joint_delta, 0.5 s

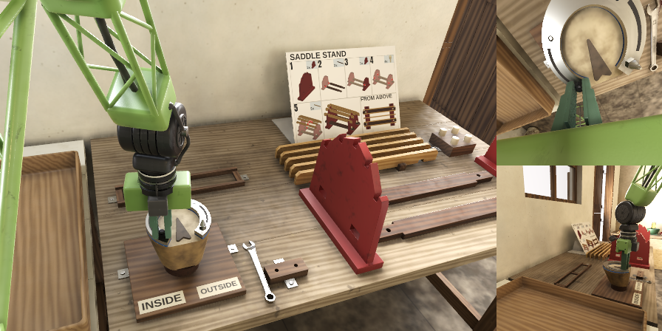R joints -9 26 125 0 30 164, 661 97 126, 0 0 -100, 43 -90 0, 12. Torso joints 561. Base. Camera 173 -189 692, 79 21 -57, 30 -95 7

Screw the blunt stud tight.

R500500500500500422515 B500500500
